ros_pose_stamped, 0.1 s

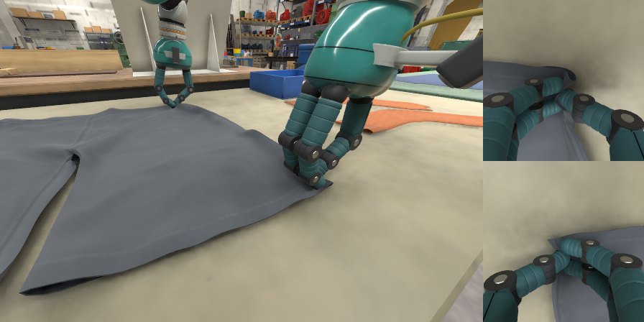R 352 -76 15, -7 12 -99, -49 86 14, 0, tips 0 -3 140, 12 5 143, -12 6 143. L 677 206 16, -3 15 -99, 48 -86 -15, 0, tips 0 4 141, 12 -8 144, -12 -8 144. Base. Head 2 32. Camera 185 3 133, 85 3 -53, 3 -100 0
right_pose: {position: {x: 0.3523, y: -0.0764, z: 0.0148}, orientation: {x: 0.253, y: -0.965, z: -0.067, w: 0.016}}
right_gripper: {position: 0.0000}
right_thumb: {thumb_x: 0.0000, thumb_y: -0.0025, thumb_z: 0.1404}
right_index: {index_x: 0.0115, index_y: 0.0052, index_z: 0.1434}
right_middle: {middle_x: -0.0115, middle_y: 0.0058, middle_z: 0.1432}
left_pose: {position: {x: 0.6768, y: 0.2058, z: 0.0157}, orientation: {x: -0.965, y: -0.249, z: -0.004, w: 0.077}}
left_gripper: {position: 0.0000}
left_thumb: {thumb_x: 0.0000, thumb_y: 0.0037, thumb_z: 0.1407}
left_index: {index_x: 0.0115, index_y: -0.0079, index_z: 0.1441}
left_middle: {middle_x: -0.0115, middle_y: -0.0078, middle_z: 0.1440}
base: {forward: 0.0000, left: 0.0000, turn_left: 0.000}
head: {pan: 0.034, tilt: 0.558}

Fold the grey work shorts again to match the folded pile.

right_pose: {position: {x: 0.3518, y: -0.0753, z: 0.0282}, orientation: {x: 0.258, y: -0.964, z: -0.067, w: 0.016}}
right_thumb: {thumb_x: 0.0000, thumb_y: 0.0155, thumb_z: 0.1290}
right_index: {index_x: 0.0115, index_y: -0.0104, index_z: 0.1356}
right_middle: {middle_x: -0.0115, middle_y: -0.0094, middle_z: 0.1355}
left_pose: {position: {x: 0.6770, y: 0.2073, z: 0.0228}, orientation: {x: -0.967, y: -0.246, z: -0.016, w: 0.070}}
left_thumb: {thumb_x: 0.0000, thumb_y: -0.0147, thumb_z: 0.1297}
left_index: {index_x: 0.0115, index_y: 0.0092, index_z: 0.1356}
left_middle: {middle_x: -0.0115, middle_y: 0.0103, middle_z: 0.1350}
base: {forward: 0.0001, left: 0.0000, turn_left: 0.000}
